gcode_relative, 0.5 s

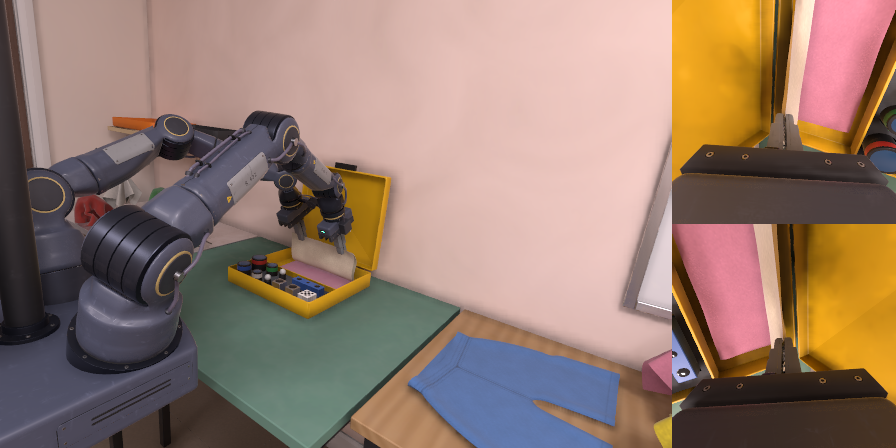R 727 -79 113, 42 0 -91, 91 -1 42, 2. L 729 81 115, 42 0 -91, -91 1 -42, 2. Base. Camera -195 -719 502, 78 56 -27, 60 -79 8

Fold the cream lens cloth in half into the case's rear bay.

T1 G91 G1 X-28.0 Y-0.2 Z-20.3 A0.0 B0.0 C0.0 S3.4
T2 G91 G1 X-27.2 Y-0.2 Z-20.0 A0.0 B0.0 C0.0 S3.5
